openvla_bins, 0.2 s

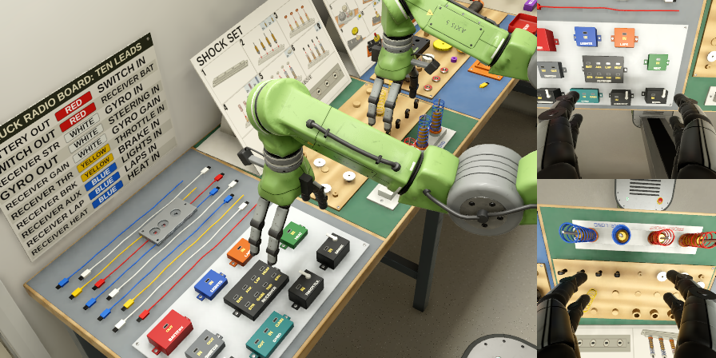R 271 -159 1290, 9 72 68, -55 61 -57, 111, tips 19 -63 147, 18 64 147, -18 64 147, -18 -64 147. L 37 79 1015, 8 72 69, 61 -58 54, 126, tips 18 74 147, 18 -74 147, -18 -74 147, -18 74 147. Base. Camera 910, -8 -72 -69

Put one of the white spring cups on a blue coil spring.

103 160 135 127 112 113 196 128 131 128 128 122 128 128 122 128 128 134 128 128 128 128 128 128 128 255 128 128 128 128 128 128 128 128 128 128 128 128 128 128 128
